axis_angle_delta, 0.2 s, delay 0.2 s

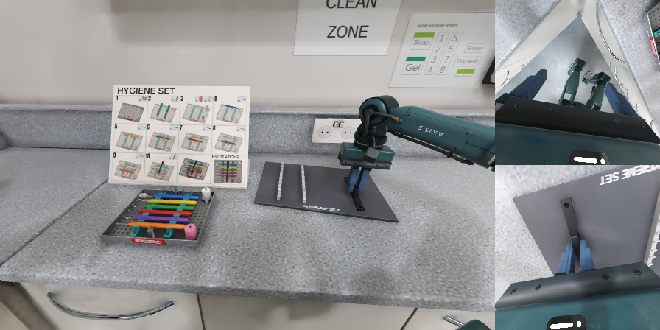R 451 -459 907, 0 0 -100, 51 86 1, 11. L 299 245 1045, 1 0 -100, 30 -96 0, 110. Base. Head -19 28. Camera 115 -30 1218, 83 -29 -47, -33 -94 0

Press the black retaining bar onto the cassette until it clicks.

right position: 0.2 1.2 3.0; gripper: 0.0
left position: 0.0 0.0 0.0
base: 0.0 0.0 0.0
